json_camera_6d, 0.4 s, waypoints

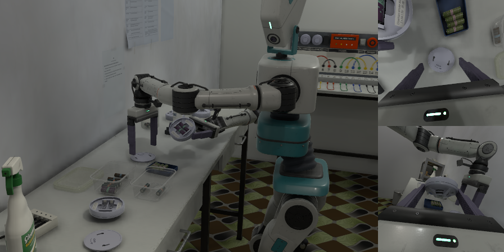R -23 18 1687, -58 9 -81, -78 -35 51, 102. L -179 82 1721, -2 95 31, -56 24 -79, 116. Base. Camera 648, 2 -95 -30
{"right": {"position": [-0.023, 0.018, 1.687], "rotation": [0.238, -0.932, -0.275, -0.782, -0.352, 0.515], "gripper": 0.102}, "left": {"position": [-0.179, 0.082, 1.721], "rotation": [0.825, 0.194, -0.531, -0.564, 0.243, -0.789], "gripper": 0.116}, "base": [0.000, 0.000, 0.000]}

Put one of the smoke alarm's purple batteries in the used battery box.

{"right": {"position": [-0.022, 0.018, 1.687], "rotation": [0.240, -0.928, -0.283, -0.777, -0.359, 0.517], "gripper": 0.092}, "left": {"position": [-0.158, 0.018, 1.691], "rotation": [0.797, 0.336, -0.502, -0.602, 0.377, -0.704], "gripper": 0.042}, "base": [0.000, 0.000, 0.000]}
